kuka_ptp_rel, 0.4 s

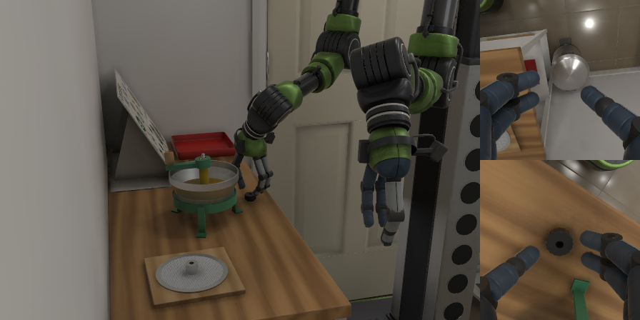R joints -42 11 70 -40 -86 -80, 454 19 40, 0 0 -100, -60 80 0, 39, tips 0 -29 146, 12 27 147, -12 28 147. L joints 47 9 101 -21 -75 -148, 387 610 208, 0 0 -100, 17 98 0, 39, tips 0 29 146, 12 -28 147, -12 -27 147. Torso joints 774. Base. Camera 737 1267 569, -19 -92 -34, -98 20 -1

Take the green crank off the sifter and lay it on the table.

R: PTP_REL {A1 0.48, A2 2.29, A3 10.82, A4 -0.34, A5 -12.67, A6 -4.95}
R: GRIP(43.2)
R: SET_thumb({thumb_x 0.0, thumb_y -1.2, thumb_z 0.6})
R: SET_index({index_x 0.0, index_y 2.1, index_z -0.2})
R: SET_middle({middle_x 0.0, middle_y 2.2, middle_z -0.2})
L: PTP_REL {A1 -0.01, A2 0.07, A3 -0.13, A4 -0.02, A5 0.03, A6 0.02}
L: GRIP(40.0)
